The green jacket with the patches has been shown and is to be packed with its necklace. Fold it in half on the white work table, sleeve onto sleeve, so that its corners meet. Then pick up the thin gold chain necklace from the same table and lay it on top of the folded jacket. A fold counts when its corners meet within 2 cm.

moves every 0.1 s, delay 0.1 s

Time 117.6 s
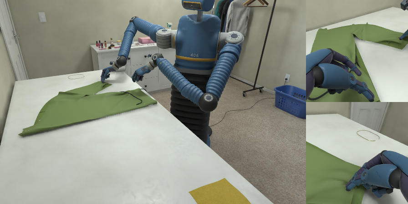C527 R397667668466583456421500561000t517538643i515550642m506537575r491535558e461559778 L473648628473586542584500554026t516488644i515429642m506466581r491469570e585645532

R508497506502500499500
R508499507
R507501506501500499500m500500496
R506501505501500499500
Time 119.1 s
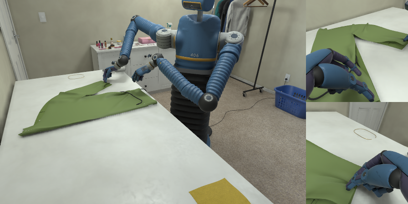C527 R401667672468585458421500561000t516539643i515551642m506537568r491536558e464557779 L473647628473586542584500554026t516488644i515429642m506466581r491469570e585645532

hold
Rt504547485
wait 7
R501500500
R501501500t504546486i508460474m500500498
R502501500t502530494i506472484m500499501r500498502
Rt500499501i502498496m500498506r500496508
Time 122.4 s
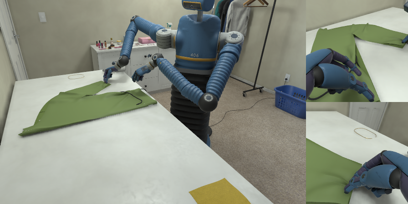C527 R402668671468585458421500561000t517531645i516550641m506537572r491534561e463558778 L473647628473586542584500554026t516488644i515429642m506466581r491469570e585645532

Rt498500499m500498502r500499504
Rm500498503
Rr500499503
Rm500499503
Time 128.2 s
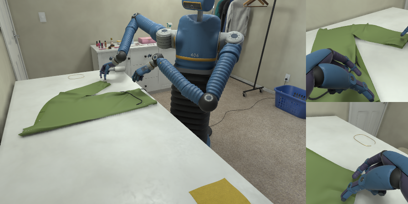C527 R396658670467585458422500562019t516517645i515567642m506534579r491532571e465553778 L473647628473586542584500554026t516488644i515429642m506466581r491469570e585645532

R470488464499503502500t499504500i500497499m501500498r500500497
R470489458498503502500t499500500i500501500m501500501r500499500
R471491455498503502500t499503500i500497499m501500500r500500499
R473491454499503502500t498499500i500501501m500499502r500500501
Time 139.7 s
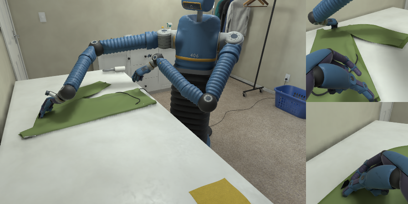C527 R331667528446574460441500580013t516521645i515564642m506535573r491532567e398590644 L473648628473586542584500554026t516488644i515429642m506466581r491469570e585645532

Rt499499500i500499500m501500503
R501495502
R501489503m500500503e500496501
R502482509500499500500e498492509
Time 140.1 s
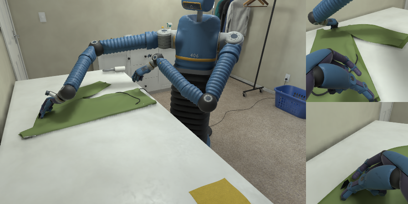C527 R331667529446574460441500581018t516517644i515566642m507534575r491531570e397590644 L473647628473586542584500554026t516488644i515429642m506466581r491469570e585645532

R502477520500496499500
R503477533501492499500m500500503
R502477545501490499500
R503482553501490499500
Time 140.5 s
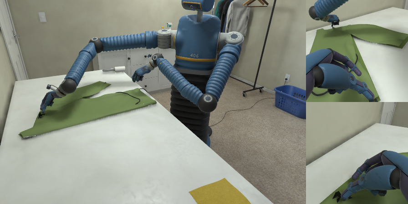C527 R332659536449575458436500577018t516517644i515566642m506534576r491531570e396585656 L473648628473586543584500554026t516488644i515429642m506466581r491469570e585645532

R503488557501490499500m500500503
R503492557501490499500
R502495557501491499500
R502498558501491499500m501500503
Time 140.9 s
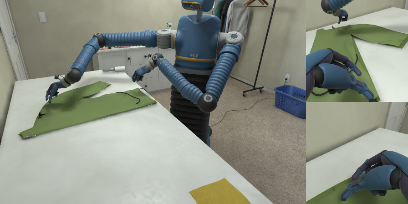C527 R333655559456576452426499567019t516517644i515566642m506534577r491531570e396581684 L473647628473586542584500554026t516488644i515429642m506466581r491469570e585645532

R501501558501491499500
R501503557501491499500
R500507554501491499500e518493549 Le498499501
R498509548500491499500
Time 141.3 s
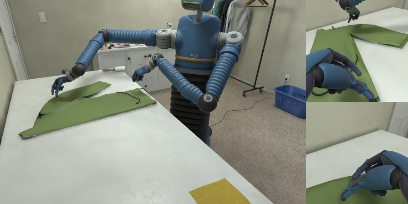C527 R333656583464578448418499557019t517517645i515566642m506534578r491531570e403576709 L473647629473586542584500554026t516488644i515429642m506466581r491469570e585645532

R497511539500492499500
R497513531501494499500
R497512521
R498508513
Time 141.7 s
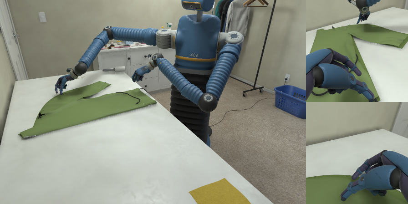C527 R332661599471578445412500547019t517517645i515566642m506534578r491531570e409574724 L473647628473586542584500554026t516488644i515429642m506466581r491469570e585645531

R500503506
hold
hold
R501497500
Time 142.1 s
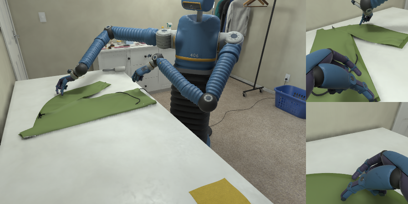C527 R331664603471579445412500547019t517517645i515566642m506534578r491531570e410574726 L473647628473586542584500554026t516488644i515429642m506466581r491469570e585645531

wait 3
R502498499
hold
Rt498500499m500500503
R501497500
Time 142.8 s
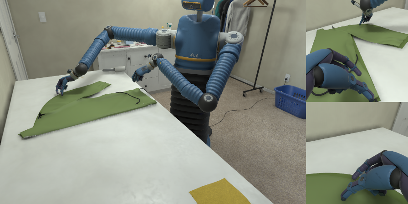C527 R331664603471579445412500547019t517517645i515566642m506534578r491531570e410574725 L473647628473586542584500554026t516488644i515429642m506466581r491469570e585645531

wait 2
R502499502
R502501503
R503502504500499500500
R503502504
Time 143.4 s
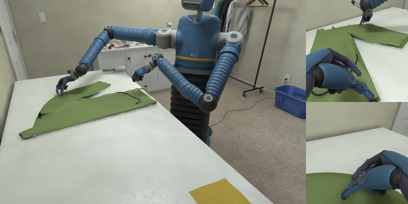C527 R331665603471579445412500547017t517519644i515566642m506535578r491531570e410574725 L473647628473586542584500554026t516488644i515429642m506466581r491469570e585645531

R503502504
R503502503
R502502502
R501501501m500500503
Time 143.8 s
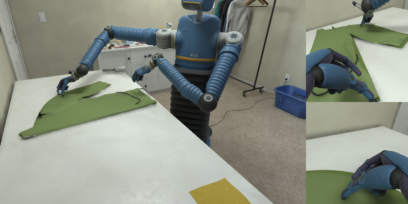C527 R332666604472579445411500546017t517519644i515566642m506535578r491531570e410573726 L473647628473586542584500554026t516488644i515429642m506466581r491469570e585645531

R501500501
Rt498498500m500499502
R502499500
R501500500
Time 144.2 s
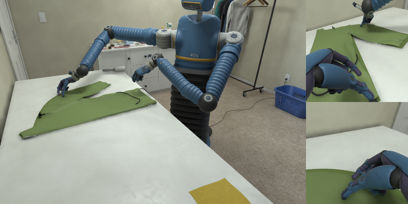C527 R332668604472579445411500546017t517518644i515566642m506535579r491531570e410573726 L473647628473586542584500554026t516488644i515429642m506466581r491469570e585645531

R501500500
hold
R501499500t498500500
R501500500
Rt497500500
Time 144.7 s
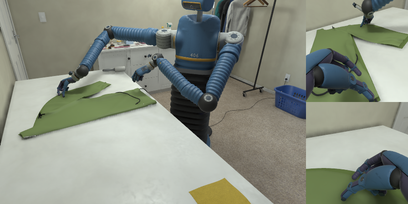C527 R332668604472579445411500546019t516517645i515566642m506534579r491531570e410573725 L473647628473586542584500554026t516488644i515429642m506466581r491469570e585645531

R501498500
hold
R501498500t496500499
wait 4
R501499501t498502500i500498500
Rt499505500i500495500
Ri500495500
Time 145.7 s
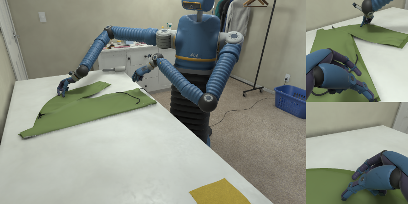C527 R332668604472579445411500546018t516517644i515566642m506534579r491531570e410573725 L473647628473586542584500554026t516488644i515429642m506466581r491469570e585645531

Rt499505500i500494500
Rt498505500i500494500
R501499500i500494500
Rt498505500i500493500
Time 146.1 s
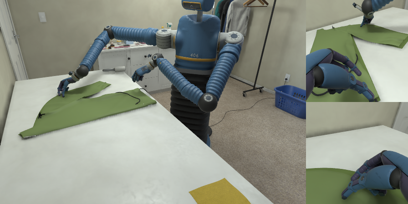C527 R332668604472579445411500546012t516520644i515560643m506534579r491531570e410573725 L473647628473586542584500554026t516488644i515429642m506466581r491469570e585645531

Ri500493499
Rt498505500i500493499
Ri500493499
Rt498505500i500494500
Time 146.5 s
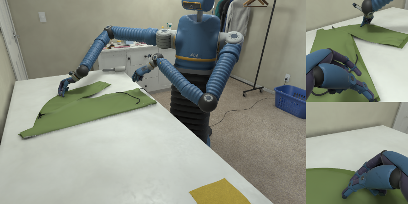C527 R332668604472579445411500546008t517521645i515553643m506534579r491531570e410573725 L473647628473586542584500554026t516488644i515429642m506466581r491469570e585645531

Ri500494500
Rt498505500i500493499
Rt498505500i500492499
Ri500497499
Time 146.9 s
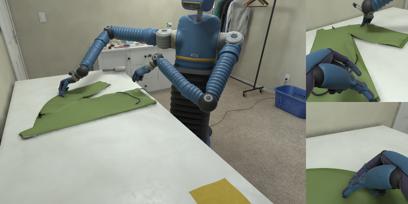C527 R332668604472579445411500546004t517522644i515548644m506534579r491531570e410573725 L473647628473586542584500554026t516488644i515429642m506466581r491469570e585645531

R502499500t498505500
hold
Rt498505500
hold
Rt498505500
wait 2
